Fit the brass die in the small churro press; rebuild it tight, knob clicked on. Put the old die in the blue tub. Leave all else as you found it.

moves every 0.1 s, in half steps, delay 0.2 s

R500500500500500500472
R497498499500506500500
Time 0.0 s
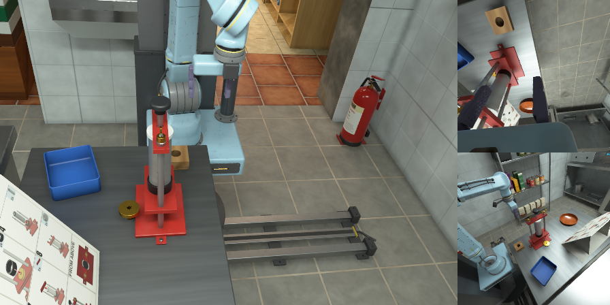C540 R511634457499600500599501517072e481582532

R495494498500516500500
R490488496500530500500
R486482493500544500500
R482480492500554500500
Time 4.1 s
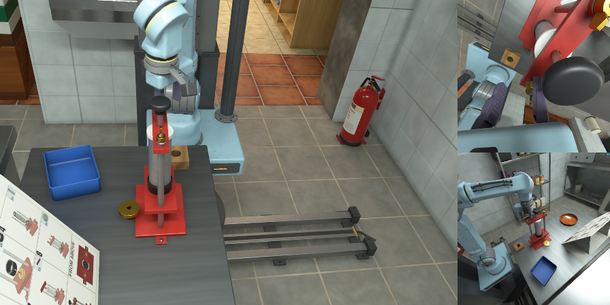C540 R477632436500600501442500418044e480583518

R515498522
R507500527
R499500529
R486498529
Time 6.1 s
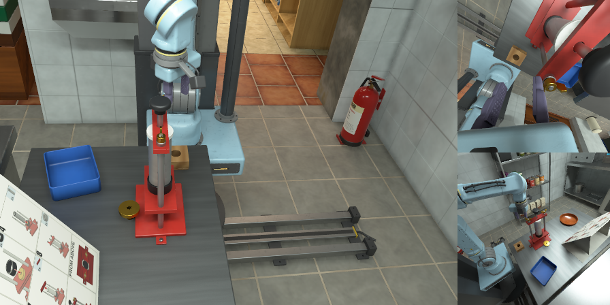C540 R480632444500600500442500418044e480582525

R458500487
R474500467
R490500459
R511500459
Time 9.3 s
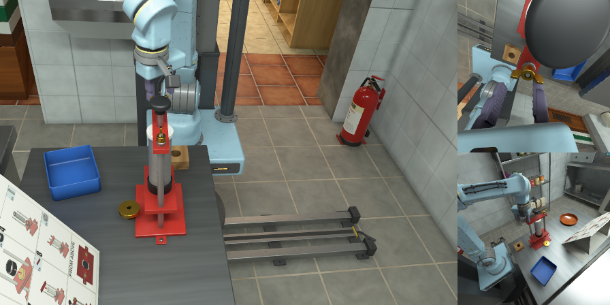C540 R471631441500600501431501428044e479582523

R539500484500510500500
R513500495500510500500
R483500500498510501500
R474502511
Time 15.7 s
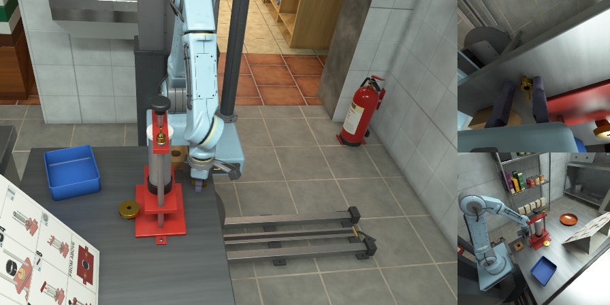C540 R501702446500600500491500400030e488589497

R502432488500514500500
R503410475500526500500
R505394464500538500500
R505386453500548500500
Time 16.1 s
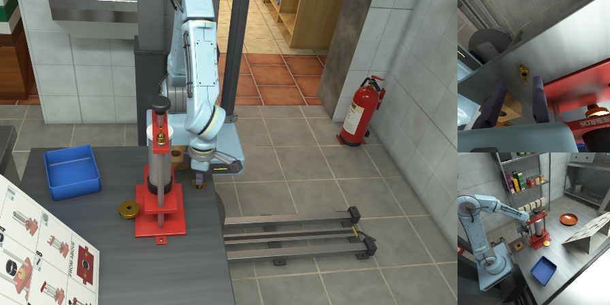C540 R501691443500600500484500401044e487587502

R505384448500552500500
R507384448500554500500
R507382448500554500500
R504382446500554500500
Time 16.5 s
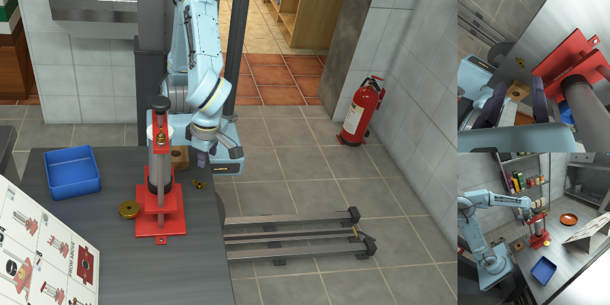C540 R502666433500600500451500413044e486585508

R496384448500554500500
R483392448500554500500
R454404452500556500500
R423424460500554500500
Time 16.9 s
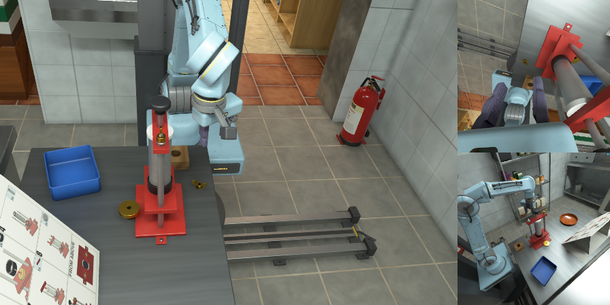C540 R502640422500600500420500440044e487586504

R406448469500546500500
R405468478501538502500
R425482485501528502500
R451488492500516500500
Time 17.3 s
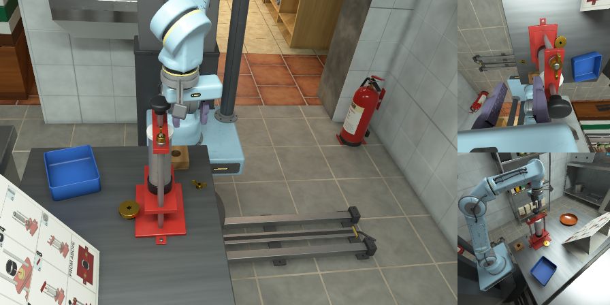C540 R485626414501600500404501472044e486589496

R476494495500508500500
hold
hold
hold
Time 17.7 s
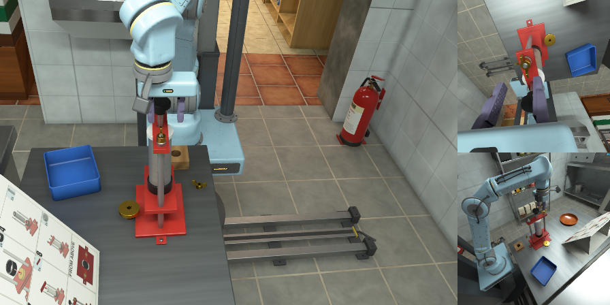C540 R476623413501600500401501484044e483590492

R501506491
R502514480499500503500
R504528472
R505536476501500502500
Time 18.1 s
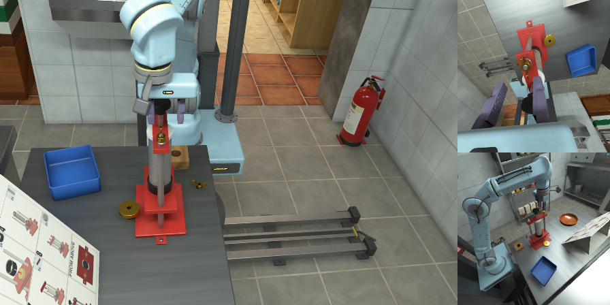C540 R476624412500600500401500484044e483591491

R505536485
R505528491
R512516493
R520504490
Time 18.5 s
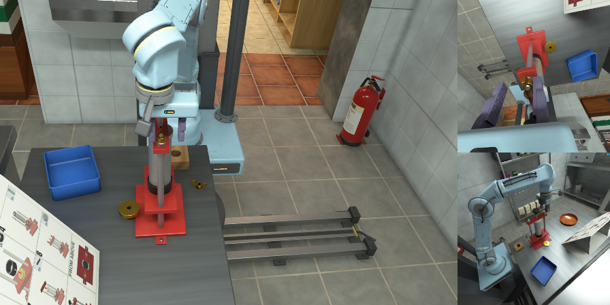C540 R477631407499600500401499484044e484592488

R525500492
R525500498
R526500507
R525500514
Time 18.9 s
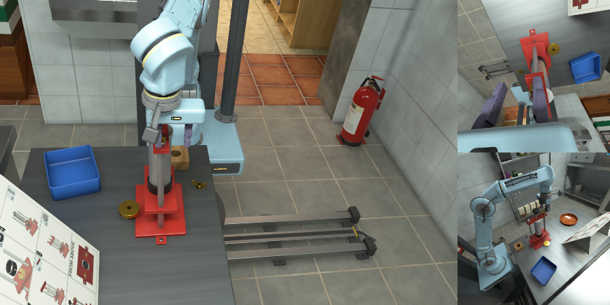C540 R481632406499600500401499484044e485593486

R518498518
R513498523
R507500527
R499500530
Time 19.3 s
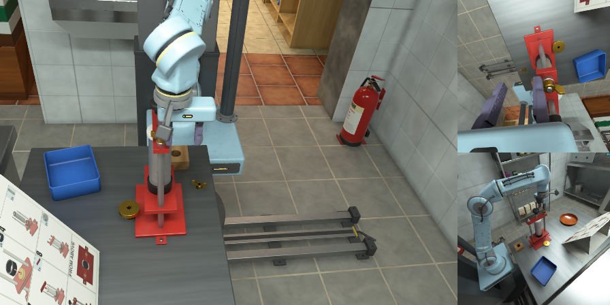C540 R486633409499600500401499484044e487592489

R487498531
R475498528
R463498515
R458500498
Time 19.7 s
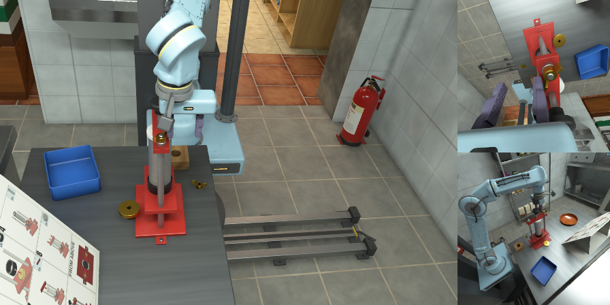C540 R485632415499600500401499483044e486589495

R462500476
R476500462
R496500454
R515500457
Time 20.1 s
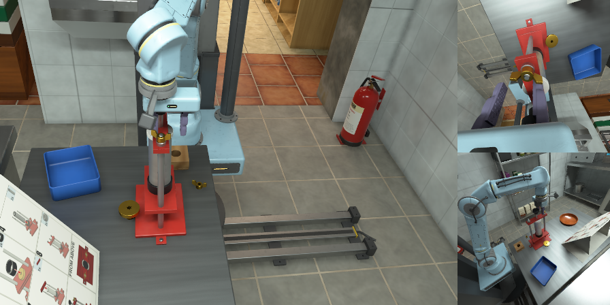C540 R478632414499600500401499483044e484589495

R533502469
R543502489
R542500513
R534500531
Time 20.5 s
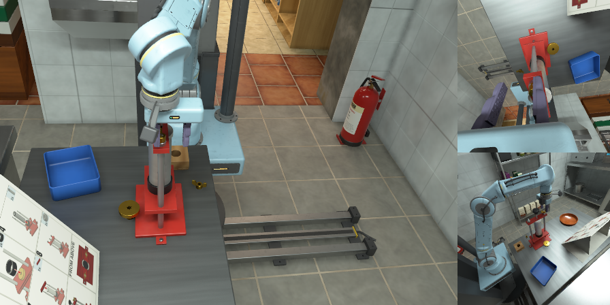C540 R481632406499600501401499484044e485593486

R514498544
R493498546
R471498535
R458498519
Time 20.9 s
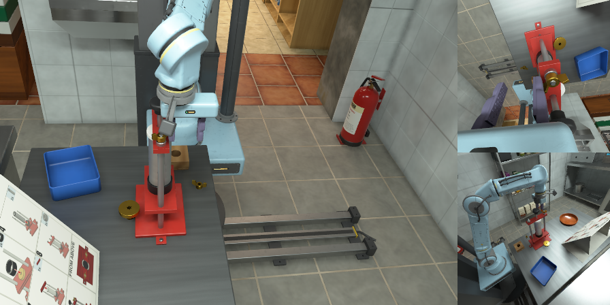C540 R486632412499600500401499483044e487590492

R457500496
R463500478
R478500461e490516459
R496500452
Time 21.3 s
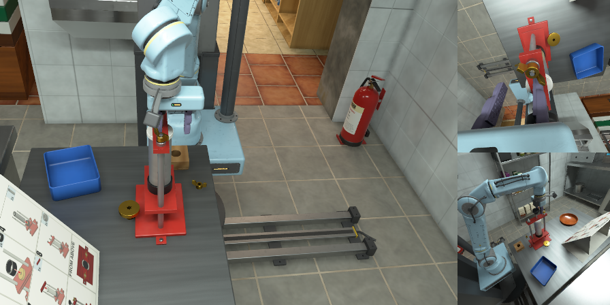C540 R479632415499600500401499483044e485589497

R517500456
R535500469
R542500492
R540500514
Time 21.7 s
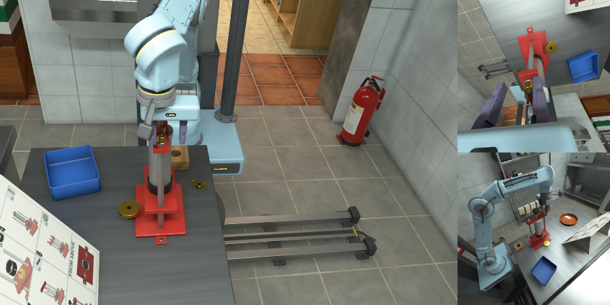C540 R479632406499600501401499484044e484592488

R531500533
R515500543
R490498545
R472498537
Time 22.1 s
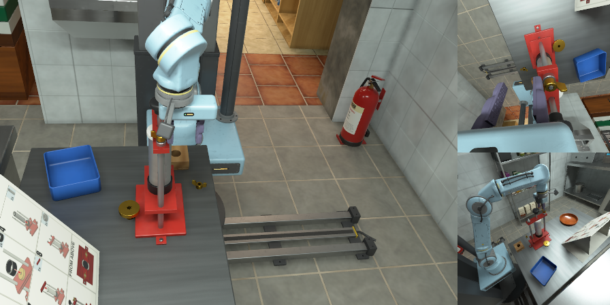C540 R486632410499600500401499483044e486591490

R459498517
R455500497
R464500476
R477500460
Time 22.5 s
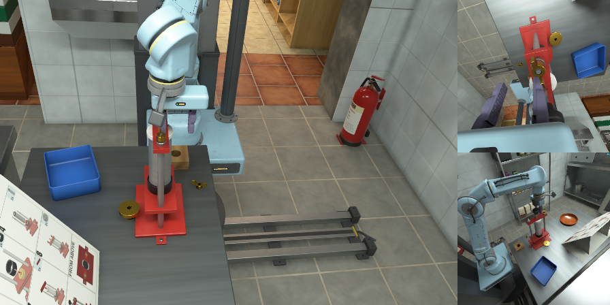C540 R481632416499600500401499483044e485588497

R500500452
R518500458
R534502473
R544502491
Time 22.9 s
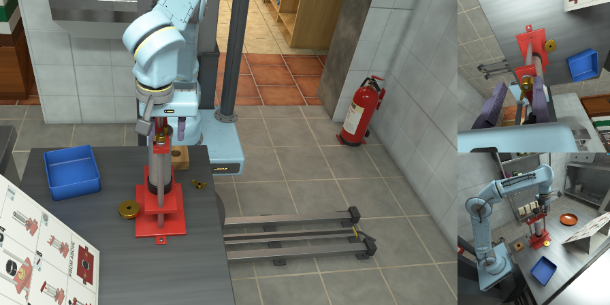C540 R478631408499600501401499484044e484591490

R541500516500496500500
R533498534500494500500
R513498547500492500500
R491498547500494500500
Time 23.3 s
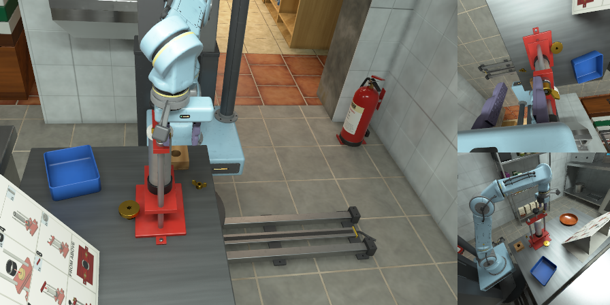C540 R485632408499600501402499482044e486593487

R471498535500494500500
R460498518500494500500
R457500494500494500500
R464500476500494500500
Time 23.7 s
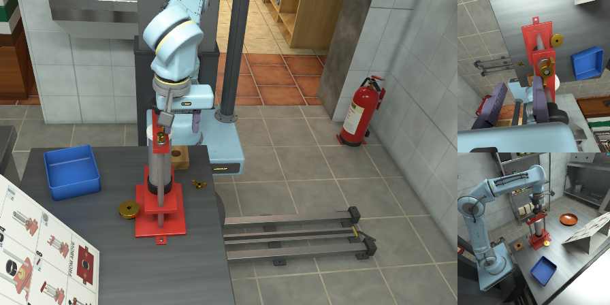C540 R483631416498600500403498477044e485588497

R479500459500494500500
R498502453500494500500
R520502459500492500500
R530502473500492500500
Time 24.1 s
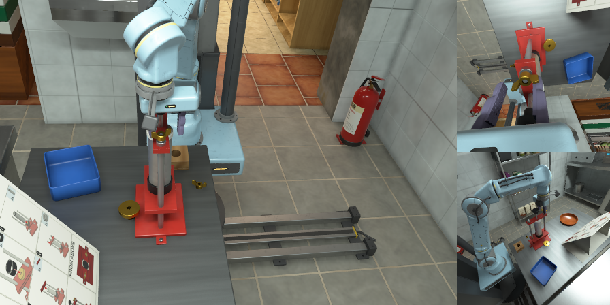C540 R477631410499600500404499473044e484590492

R511500491500494500500
R486500508500494500500
R480500519
R491502525
